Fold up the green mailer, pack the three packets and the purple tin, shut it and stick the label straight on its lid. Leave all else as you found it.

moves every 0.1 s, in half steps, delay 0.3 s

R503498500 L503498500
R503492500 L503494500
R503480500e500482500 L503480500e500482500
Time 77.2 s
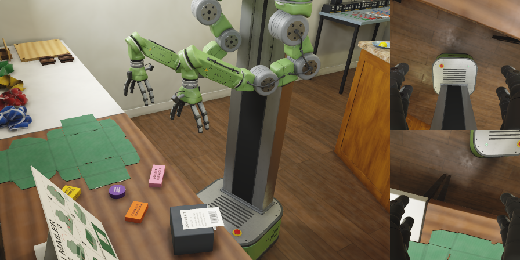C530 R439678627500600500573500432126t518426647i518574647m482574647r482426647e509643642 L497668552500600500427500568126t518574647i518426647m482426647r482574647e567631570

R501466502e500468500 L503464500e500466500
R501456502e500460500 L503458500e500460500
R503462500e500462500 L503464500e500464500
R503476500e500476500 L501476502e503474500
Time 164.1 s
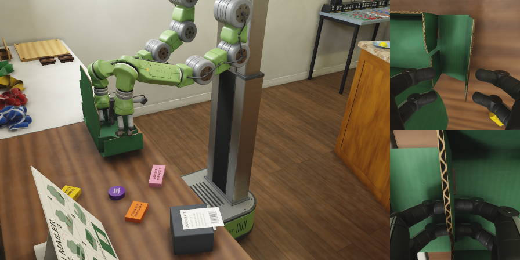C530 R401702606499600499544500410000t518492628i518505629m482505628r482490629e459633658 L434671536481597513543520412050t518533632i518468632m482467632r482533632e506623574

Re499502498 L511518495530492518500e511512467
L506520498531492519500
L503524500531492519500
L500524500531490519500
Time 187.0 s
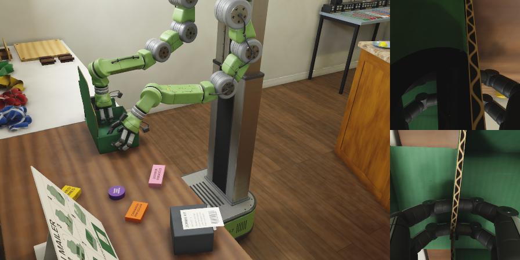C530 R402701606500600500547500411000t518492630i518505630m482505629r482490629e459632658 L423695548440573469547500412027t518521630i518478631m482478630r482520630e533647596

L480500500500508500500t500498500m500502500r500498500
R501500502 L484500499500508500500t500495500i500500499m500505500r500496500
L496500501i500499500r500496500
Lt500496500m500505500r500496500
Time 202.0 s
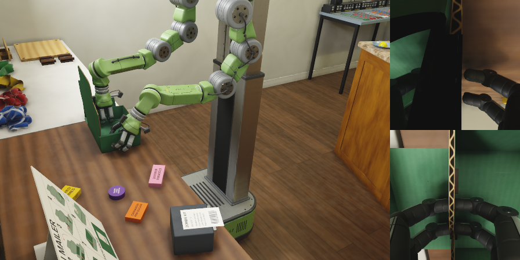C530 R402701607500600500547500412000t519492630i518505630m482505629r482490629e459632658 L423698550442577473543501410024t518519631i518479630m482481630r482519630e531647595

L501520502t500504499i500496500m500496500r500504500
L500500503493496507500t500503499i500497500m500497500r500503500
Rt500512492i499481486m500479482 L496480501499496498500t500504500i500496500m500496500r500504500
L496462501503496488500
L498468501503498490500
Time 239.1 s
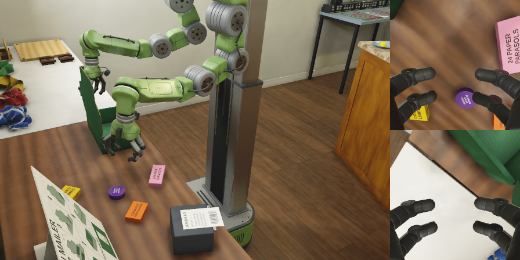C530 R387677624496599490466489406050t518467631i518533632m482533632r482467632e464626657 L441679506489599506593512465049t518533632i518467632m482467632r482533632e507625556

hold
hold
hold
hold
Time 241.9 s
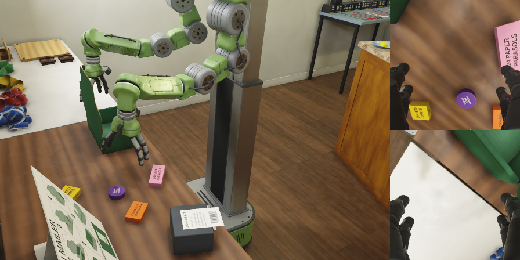C530 R388677627496599488466488407126t518429647i518571647m482571647r482429647e463625657 L442677509489599505593512465126t518571647i518428647m482428647r482571647e507625556

R501486509489508488500t500505500i500489500m500490500r500511500e482492503 L523500501500494497500t500494500i500511500m500510500r500488500
R503486508489508488500t500504500i500489500m500490500r500511500e484498504 L524502502498492497500t500496500i500511500m500510500r500488500
R502486506489508488500t500505500i500489500m500490500r500511500e484496504 L523502501498492497500t500495500i500511500m500510500r500488500
R500486507489508488500t500507500i500489500m500489500r500511500e482494506 L523502501500494497500t500493500i500511500m500510500r500488500
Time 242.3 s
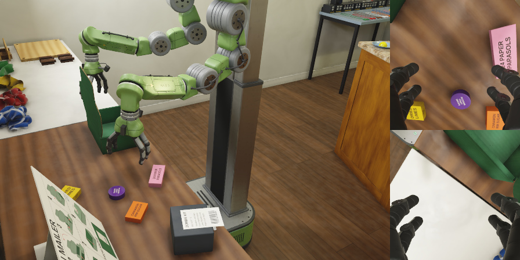C530 R388675627502599483461485409101t518441647i518558647m482559647r482442647e461624658 L445677509490599504594511468101t518559647i518442647m482441647r482557647e508626557

R500486507489508488500t500508500i500489500m500489500r500511500e482494506 L524500500500494497500t500492500i500511500m500510500r500490500
R503488508489508488500t500509500i500496500m500491500r500504500e483492507 L524502500499494498500t500491500i500504500m500510500r500495500
R503486508489508488500t500509500i500496500m500496500r500504500 L523502501499494498500t500491500i500505500m500504500r500497500
R501486509489508488500t500508500m500497500 L523502501499492496500t500491500m500504500r500498500
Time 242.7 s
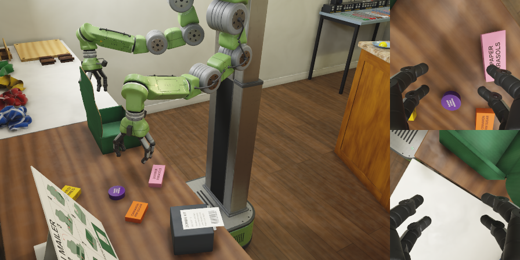C530 R388672629509596474454481413079t518449647i518544647m482546647r482456647e458623659 L450678509492600503596509473080t518551647i518455647m482454647r482542647e511626559

R500486507489508488500t500500499i500493499m500493499r500507499 L523502501499492496500t500500499i500506499m500506499r500493499
R503486508488508487500t500510498i500480496m500480496r500520496 L523502501500494497500t500490498i500520496m500521496r500481496
R503486508488510487500t500503500i500497500m500497500r500503500e484494509 L523502501499494498500t500498500i500502500m500502500r500498500
R503484508489508488500i500506501m500506501r500494501e486498508 L524502500499492498500t500498501i500495501m500495501r500507501
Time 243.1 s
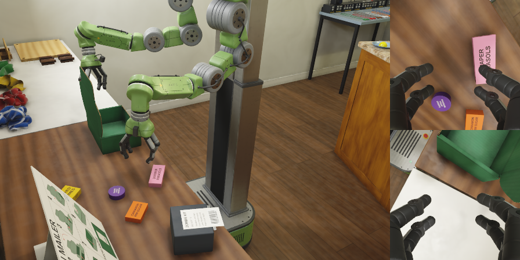C530 R388669630517592465446478419063t518459647i518538647m482538647r482462647e454619661 L455679509494600502598506479062t518541647i518462647m482462647r482537646e514626561

R503486508489508488500 L524502500500492497500
R500486507489508488500m500506500 L523500501499494496500
R501488509491508487500 L523502501499494496500r500502500
R503486508491508487500 L524502500499494498500e509510506
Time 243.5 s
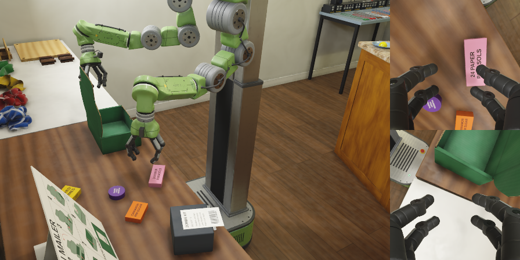C530 R389666631523587455439477424058t518462647i518536647m482535647r482464647e452617663 L460679508495600501599505484057t518538647i518464647m482464647r482536646e516626563

R502488506489508488500 L524502500499494498500e509514506
R502488506490508490500 L523502501500492497500e506514505
R504490505491506491500 L522502499500492497500e505508504
R502492503494504495500e494502505 L520502498498494497500e506502505
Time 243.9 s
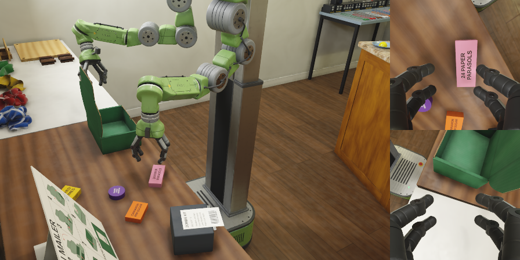C530 R389663632527581447432477430059t518462647i518538647m482538647r482463647e449614664 L465680508497600500599503489059t518538647i518463647m482463647r482537646e519628565

R502494503498502497500e495506504 L517502500
L514502502500496497500
L510500500
hold
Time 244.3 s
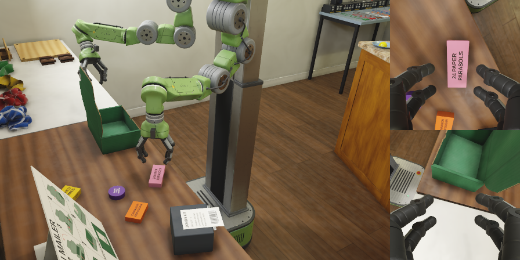C530 R389661633529577443429478433059t518462647i518538647m482538646r482463647e448614666 L469681508499600499600501493059t518538647i518463647m482463647r482537646e520629566

hold
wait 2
L502520499i500499500m500499500
L502544496
L502558496
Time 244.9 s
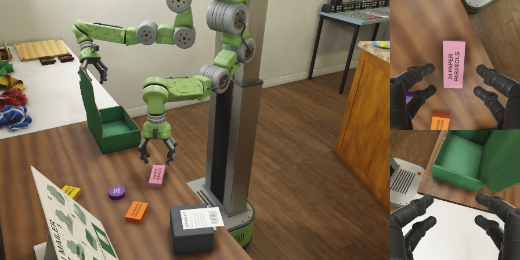C530 R389661633530577443429478433059t518462647i518538647m482538646r482463647e448614666 L470681508500600500600500495059t518538647i518463647m482463647r482537646e520629566

R502498499 L503562498
L502556499
L503542500
L503522500
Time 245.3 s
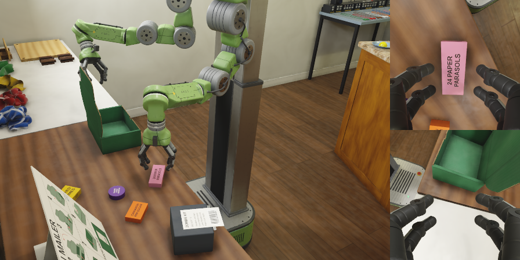C530 R389661633529577443429478433059t518462647i518538647m482538646r482463647e448614666 L470691507500600500600500495059t518538647i518462647m482463647r482537646e520633566

hold
hold
Lt500497500i500503500m500503500r500497500
Lt500495500i500505500m500505500r500495500
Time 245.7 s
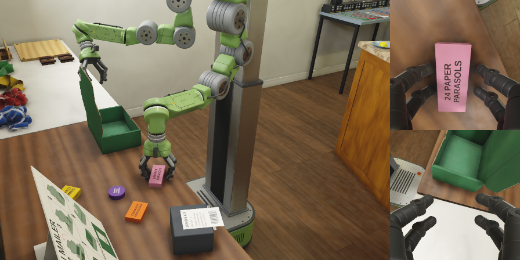C530 R389661633529577443429478433059t518462647i518538647m482538646r482463647e448614665 L470698507500600500600500495059t518538647i518462647m482463647r482538646e520636566

Lt500495500i500505500m500505500
Lt500494500i500505500m500505500r500495500
Lt500494500i500505500m500505500r500495500
Lt500494500i500505500m500506500r500495500
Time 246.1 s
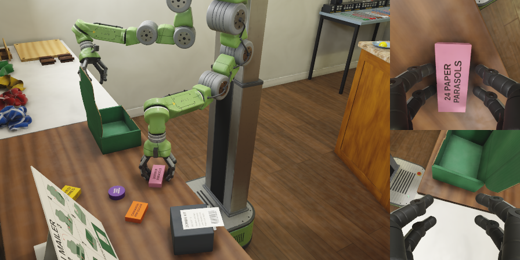C530 R389661633530577443429478433059t518462647i518538647m482538646r482463647e448614665 L470698507500600500600500495053t518534647i518465647m482466647r482534646e521636566

Lt500494500i500505500m500506500r500495500
Lt500499499i500500499m500501499r500495500
Lt500496498i500505498m500505498r500496499
Lt500491497i500512497m500512496r500490497
